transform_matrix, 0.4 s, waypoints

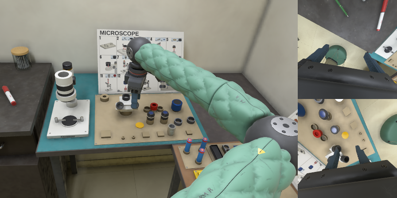R 852 -335 129, 0 0 -100, -99 10 0, 51. L 671 238 255, 0 0 -100, 50 -87 0, 110. Camera 117 -381 680, 81 0 -59, 7 -99 10
right matrix: -0.104 -0.995 0.001 0.852 -0.995 0.104 -0.002 -0.335 0.002 -0.001 -1.000 0.129; gripper: 0.051
left matrix: 0.868 0.496 0.002 0.671 0.496 -0.868 -0.001 0.238 0.001 0.002 -1.000 0.255; gripper: 0.110

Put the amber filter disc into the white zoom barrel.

right matrix: -0.277 -0.961 0.004 0.856 -0.961 0.277 -0.001 -0.358 0.000 -0.004 -1.000 0.045
left matrix: 0.868 0.496 0.002 0.671 0.496 -0.868 -0.003 0.237 0.001 0.003 -1.000 0.255
